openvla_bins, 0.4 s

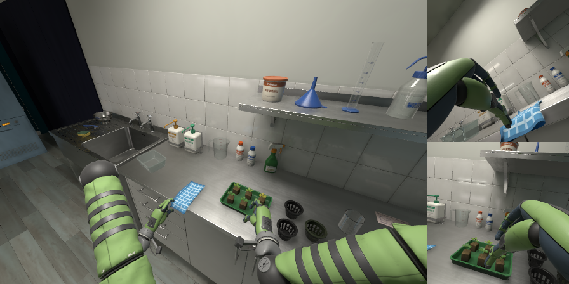R 138 281 634, -17 28 95, 43 -84 33, 22, tips 16 14 147, 15 69 144, 6 34 80. L -215 333 841, 35 -12 93, -16 97 18, 24, tips 17 -12 146, 15 -69 144, 7 -34 81. Camera 745, 0 -87 -49

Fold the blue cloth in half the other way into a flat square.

128 128 128 128 128 128 47 128 128 128 128 128 128 128 128 128 126 160 142 171 156 115 51 128 128 128 128 128 128 128 128 128
